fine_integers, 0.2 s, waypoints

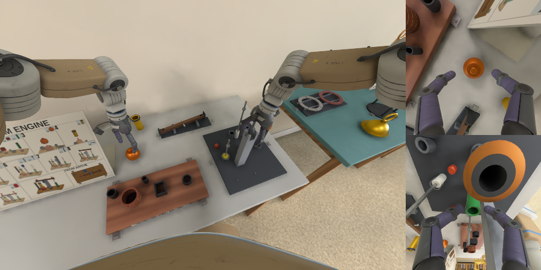R 466 -182 892, -13 25 -96, -90 -43 1, 39, tips 0 -28 146, 0 28 146. L 450 316 867, -17 12 -98, 57 82 0, 70, tips 0 44 146, 0 -43 147. Base. Head 0 52. Camera 98 0 1385, 62 0 -79, 0 -100 0
46578,-18169,89235,-25101,15948,3691,3888,0,-2777,14562,0,2770,14620,45034,31591,86741,-8812,-28055,-961,7024,0,4385,14572,0,-4299,14662,0,0,0,-4,9002

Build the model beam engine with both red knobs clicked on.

46615,-18187,88533,-25086,15955,3654,3927,0,-2796,14566,0,2811,14618,45017,31586,86763,-8810,-28058,-962,7110,0,4434,14573,0,-4309,14664,-2,-1,0,-25,9004
